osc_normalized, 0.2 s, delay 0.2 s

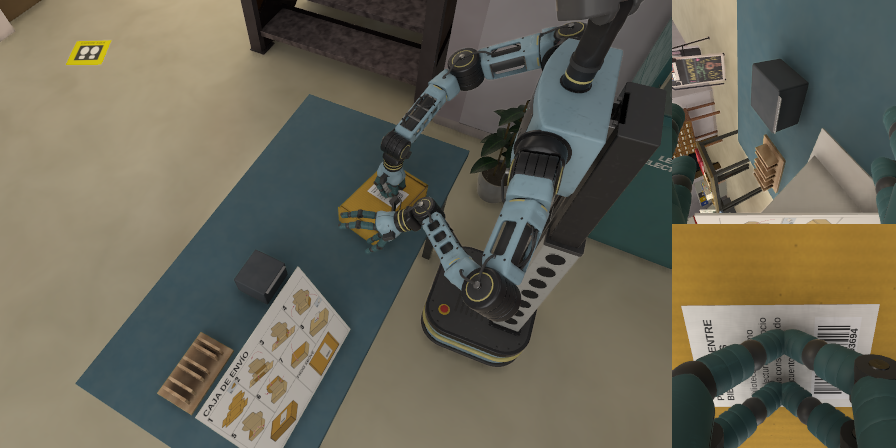R 436 84 875, 4 0 -100, -96 28 -4, 0, tips 19 -4 129, 19 5 129, -19 3 129, -19 -6 130. L 441 338 988, 79 25 -56, -56 -9 -82, 112, tips 18 66 131, 19 -66 131, -19 -66 131, -19 66 131. Base. Camera 174 980 2121, 25 -48 -84, -91 -41 -4

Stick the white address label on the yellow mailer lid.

[-0.120, 0.029, -0.012, 0.000, 0.000, 0.000, 1.00, 0.000, 0.000, 0.000, 0.000, 0.000, 0.000, 0.000, 0.000, 0.000, 0.000, 0.000, 0.000, -0.005, -0.002, 0.003, 0.000, 0.000, 0.000, -1.00, 0.000, 0.000, 0.000, 0.000, 0.000, 0.000, 0.000, 0.000, 0.000, 0.000, 0.000, 0.000, 0.000, 0.000, 0.000]
